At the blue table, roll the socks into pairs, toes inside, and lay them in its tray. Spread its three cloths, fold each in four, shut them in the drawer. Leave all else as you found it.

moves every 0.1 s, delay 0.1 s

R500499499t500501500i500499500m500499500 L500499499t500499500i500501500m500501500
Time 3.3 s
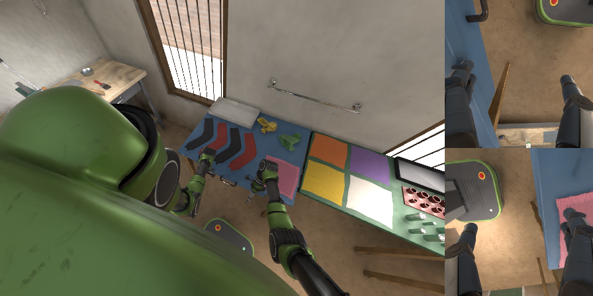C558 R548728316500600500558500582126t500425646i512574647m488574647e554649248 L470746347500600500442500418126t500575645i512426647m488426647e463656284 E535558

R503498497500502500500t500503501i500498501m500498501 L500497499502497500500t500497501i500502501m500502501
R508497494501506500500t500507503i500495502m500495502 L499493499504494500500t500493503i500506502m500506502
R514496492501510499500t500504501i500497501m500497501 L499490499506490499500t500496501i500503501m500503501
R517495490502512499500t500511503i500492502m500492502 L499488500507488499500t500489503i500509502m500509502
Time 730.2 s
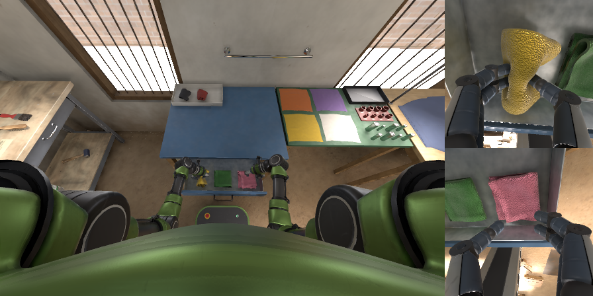C563 R547728322491600500600509498046t500468646i512531646m488531646e550653240 L461747326498600500600502498021t500519644i512481645m488481646e442653249 E500563

L493506499
L492506499
L492506500
L493506499
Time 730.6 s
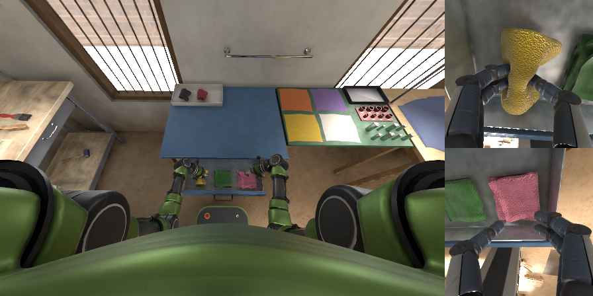C563 R547728322491600500600509498046t500468646i512531646m488531646e550653239 L459750326498600500600502498021t500519644i512481645m488481646e442653250 E500563

L496506499
L498507500
L501508499
L502508499
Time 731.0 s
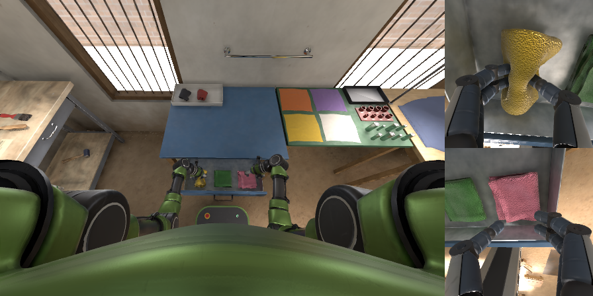C563 R547728322491600500600509498046t500468646i512531646m488531646e550653239 L457752326498600500600502498021t500519644i512481645m488481646e442653251 E500563

L503507499
L502507499
L502506499
L502505499
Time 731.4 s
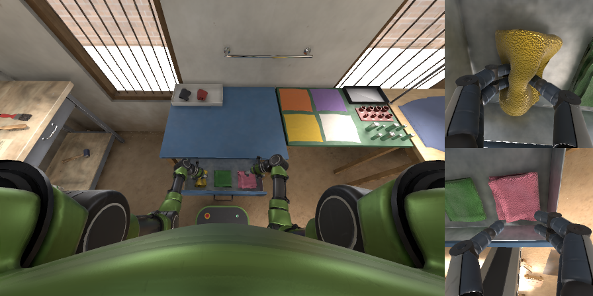C563 R547728322491600500600509498046t500468646i512531646m488531646e550653239 L458755326498600500600502498021t500519644i512481645m488481646e442653253 E500563

L502504499
hold
hold
L500501499
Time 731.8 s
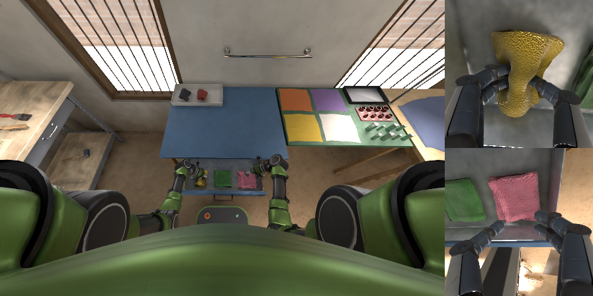C563 R547728322491600500600509498046t500468646i512531646m488531646e550653240 L459756326498600500600502498021t500519644i512481645m488481646e442653254 E500563

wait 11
Lt500497500i500503500m500502500
L501502499500500501500t500501501i500500501m500499501
Lt500505502i500496501m500495501
L501502499500500500500t500507502i500494501m500494501
Lt500509501i500493500m500492500
Li500494500m500494500
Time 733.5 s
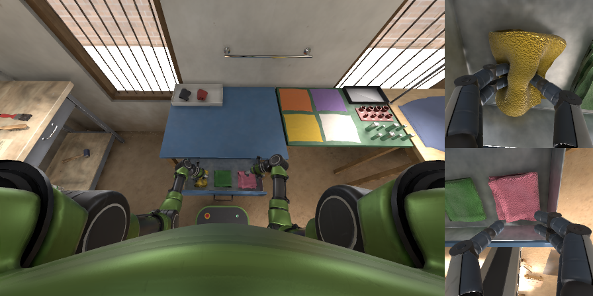C563 R547728322491600500600509498046t500468646i512531646m488531646e550653240 L459756326497600500600503498029t500523645i512477647m488477646e442653254 E500563

Lt500510500i500492500m500492500
Lt500509500i500492500m500493500
Lt500511500i500490500m500491500
Lt500511500i500490500m500491500
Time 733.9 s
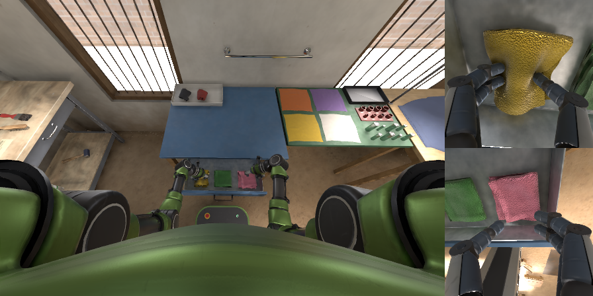C563 R547728322491600500600509498046t500468646i512531646m488531646e550653240 L459756326498600500600502498046t500532645i512469646m488469646e442653254 E500563

Lt500510500i500491500m500492500
Lt500510500i500491500m500492500
Lm500494500
L500501499500500499500
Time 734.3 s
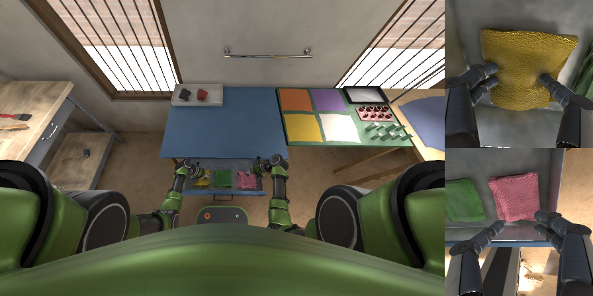C563 R547728322491600500600509498046t500468646i512531646m488531646e550653240 L459756326498600500600502498065t500542645i512460646m488460646e442653254 E500563

Lt500500501i500500501m500500501
Lt500497501i500502501m500502501
L501501498t500498500m500502500
Lt500501500i500498500m500499500
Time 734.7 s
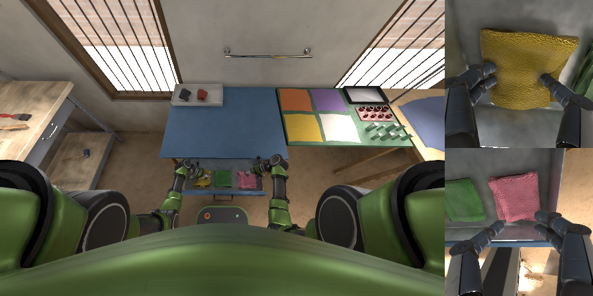C563 R547728322491600500600509498046t500468646i512531646m488531646e550653240 L459756326499600500600501498066t500542645i512459647m488459647e442653254 E500563

Lt500504500i500496500m500497500
hold
L500501499t500504501i500496500m500497500
Lt500504501m500497500
Lt500504501i500497500
Lt500506500i500495500m500496500
L500500499t500506500i500495500m500498500
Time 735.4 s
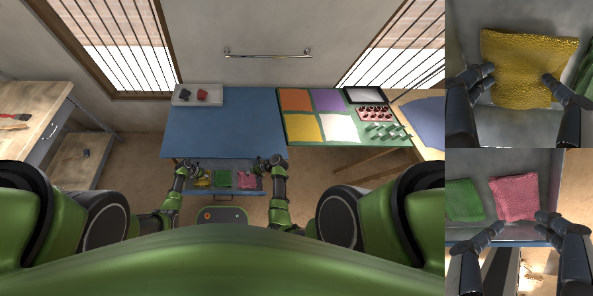C563 R547728322491600500600509498046t500468646i512531646m488531646e550653240 L459756326499600500600501498073t500545646i512456646m488455647e442653254 E500563

L500499499t500508500i500493500m500497500
L500497499t500507500
L500494499t500508499m500496500
L500490499i500499500
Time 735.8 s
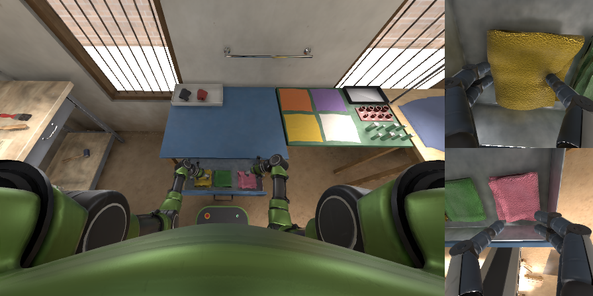C563 R547728322491600500600509498046t500468646i512531646m488531646e550653240 L459756326499600500600501498085t500552646i512449647m488452647e442653254 E500563

L500487499t500506499i500499500m500496500
L500485498t500503500i500499500
L500483499t500500501i500497500m500496500
L500482499
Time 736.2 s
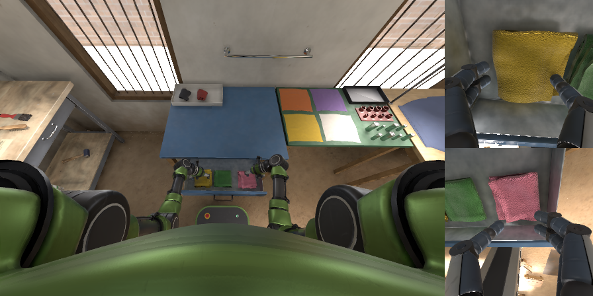C563 R547728322491600500600509498046t500468646i512531646m488531646e550653239 L459751326499600500600501498093t500558645i512448647m488448647e442653251 E500563

L500482500t500498500
L500487499
Lt500499500
hold
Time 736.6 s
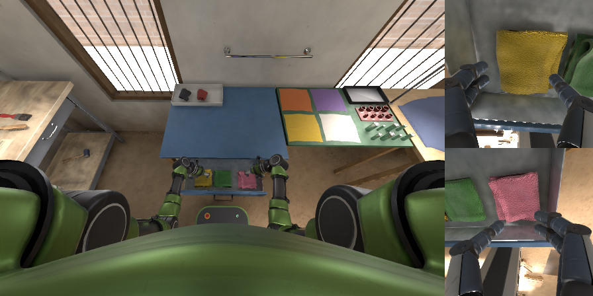C563 R547728322491600500600509498046t500468646i512531646m488531646e550653240 L459746326499600500600501498093t500556645i512446647m488446647e442653248 E500563

hold
L506498496500500498500
L512497492500500496500
L517497488500500494500
L519497487500500493500
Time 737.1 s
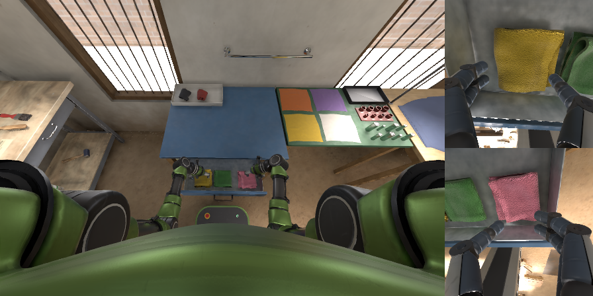C563 R547728322491600500600509498046t500468646i512531646m488531646e550653239 L461745325500600500600500498093t500556646i512446647m488446647e442653247 E500563

L519497486500500492500
L519497487500500492500
L518498488500500491500
L517499489500500491500
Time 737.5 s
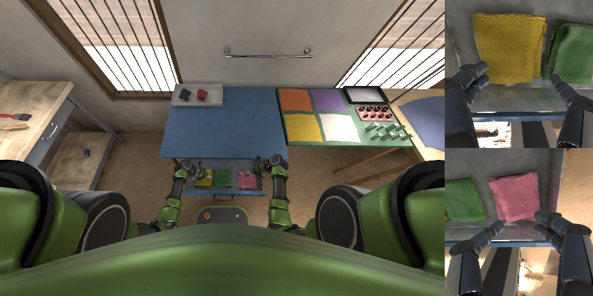C563 R547728322491600500600509498046t500468646i512531646m488531646e550653240 L468744321509600500600491498093t500556646i512446647m488446647e442653244 E500563

L514499491500500491500
L512500492500500492500
L509503494500500494500
L507508495500500496500
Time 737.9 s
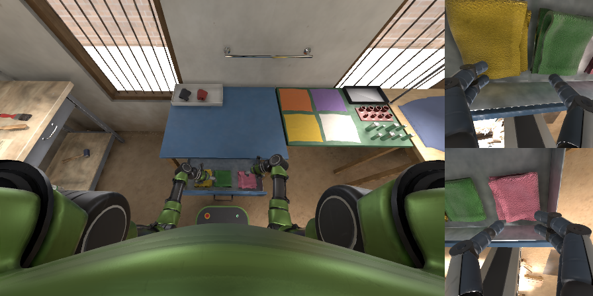C563 R547728322491600500600509498046t500468646i512531646m488531646e550653240 L473744318519598499598481498093t500556646i512446647m488446647e442653242 E500563

L506512496500500497500
L504515497500500498500
L503512498
L501508499
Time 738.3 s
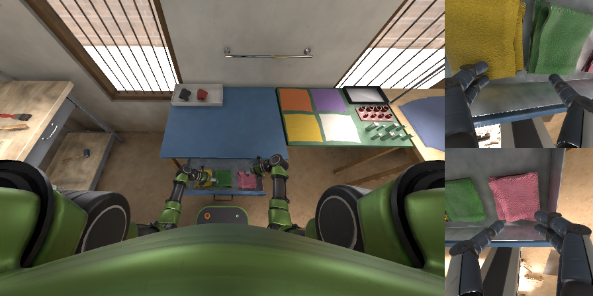C563 R547728322491600500600509498046t500468646i512531646m488531646e550653240 L476748316523597499597476498093t500556646i512446647m488446647e442653243 E500563

L500505499
L500504499
L500504499
L500504499
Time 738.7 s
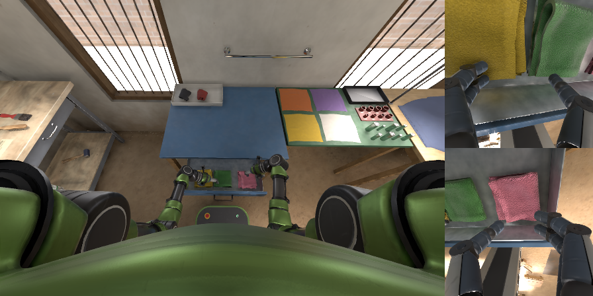C563 R547728322491600500600509498046t500468646i512531646m488531646e550653240 L476750316524597499597476498093t500556646i512446647m488446647e442653245 E500563

L500504500
L501504499
L501504499
L500504499
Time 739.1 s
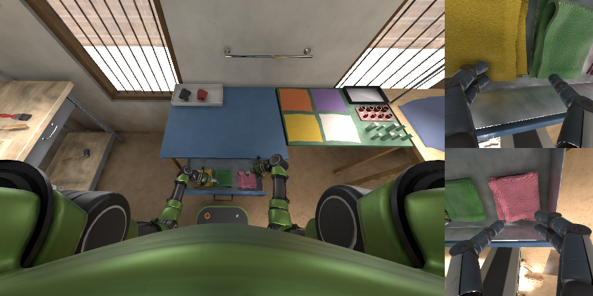C563 R547728322491600500600509498046t500468646i512531646m488531646e550653240 L476752316524597499597476498093t500556646i512446647m488446647e442653246 E500563

hold
hold
Li500499500
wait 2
L500490499
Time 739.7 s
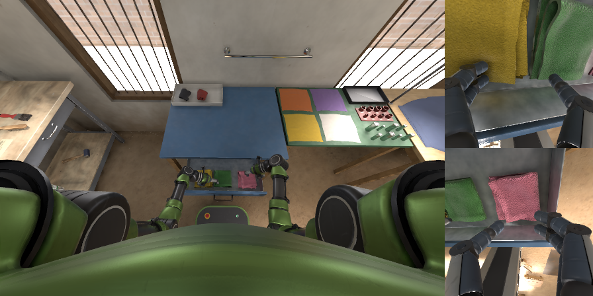C563 R547728322491600500600509498046t500468646i512531646m488531646e550653240 L476753316523597499597477498093t500556646i512446646m488445647e442653246 E500563

L499479499500500500500m500500499
L496469499500500502500
L492463500500500504500
L485460501500500505500i500501500m500500501
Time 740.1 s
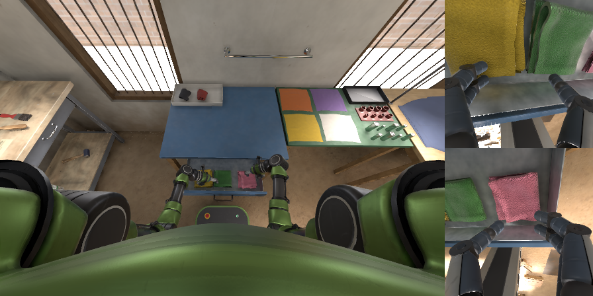C563 R547728322491600500600509498046t500468646i512531646m488531646e550653239 L475746316522598499598478498093t500556646i512445647m488446646e442653243 E500563

L480459502501500505500m500500501
L475462502502500506500
L472466501503499506500
L469469502504498507500
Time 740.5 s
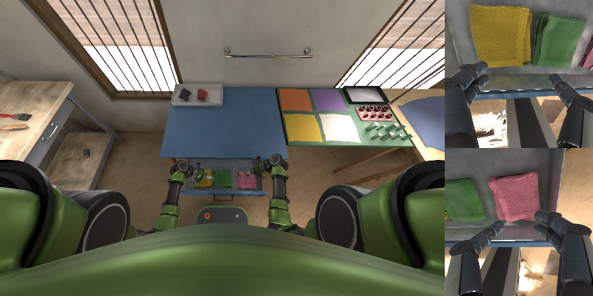C563 R547728322491600500600509498046t500468646i512531646m488531646e550653240 L468732317516599501599484497093t500556646i512446646m488446647e442652236 E500563

L466471501505498507500
L463473502507498507500
L460476501507498507500
L457478502507498507500
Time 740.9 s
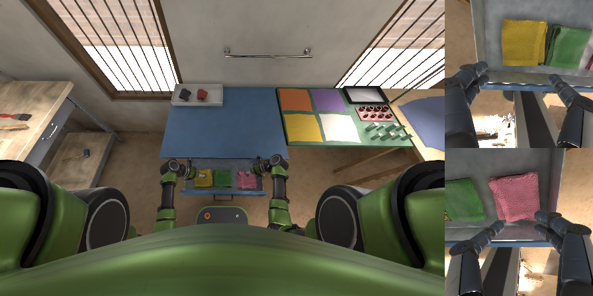C563 R547728322491600500600509498046t500468646i512531646m488531646e550653240 L456722318508599508600492499093t500556646i512446646m488446647e445651231 E500563

L455481502506499507500
L455485502506499507500
L456489502505499507500
L459492502505498506500
